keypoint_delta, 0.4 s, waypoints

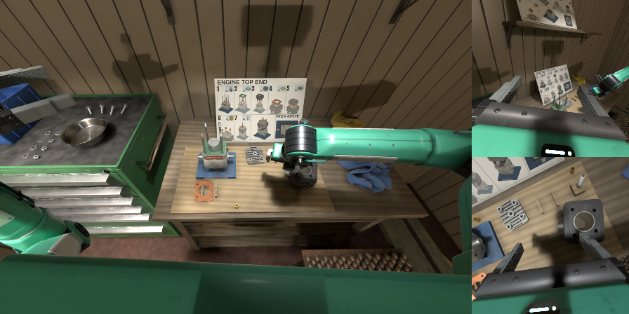R 179 493 382, 10 90 42, 97 0 -24, 110. L -336 160 299, 64 7 76, 76 10 -65, 110. Base. Head 2 50. Camera 641, 0 77 64, 100 0 0

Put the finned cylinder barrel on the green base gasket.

R584526499510503502504502480 L501500500499500500499499500 B500500500
